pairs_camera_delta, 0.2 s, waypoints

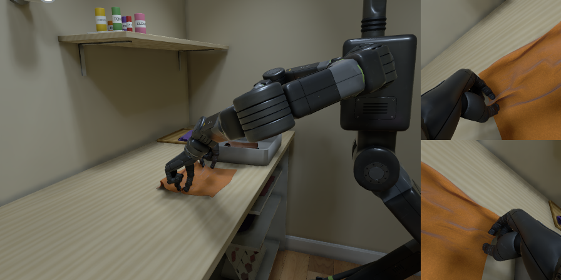R -3 96 1189, 0 99 17, -92 -7 39, 7, tips 15 35 125, 15 71 126, 7 43 74, -10 40 66, -22 39 59. L -88 150 975, 5 95 30, 92 7 -38, 2, tips 15 -34 124, 16 -59 126, 6 -44 74, -10 -40 66, -21 -39 59. Base. Camera 1191, -2 -97 -24

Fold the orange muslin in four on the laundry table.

R: position x=+2 y=+6 z=+1 rotation rx=-0.1 ry=+0.1 rz=-0.7 grip=-6 thumb thumb_x=+0 thumb_y=+9 thumb_z=+0 index index_x=+0 index_y=-1 index_z=+0 middle middle_x=+0 middle_y=+0 middle_z=-1 ring ring_x=+0 ring_y=+0 ring_z=+0 little little_x=+0 little_y=+0 little_z=+0 | L: position x=+3 y=+6 z=+0 rotation rx=-0.4 ry=+0.2 rz=-0.7 grip=-2 thumb thumb_x=+0 thumb_y=-8 thumb_z=+0 index index_x=+0 index_y=-1 index_z=+0 middle middle_x=+0 middle_y=+0 middle_z=+0 ring ring_x=+0 ring_y=+0 ring_z=+0 little little_x=+0 little_y=+0 little_z=+0 | base forward=+0 left=+1 turn_left=+0.0
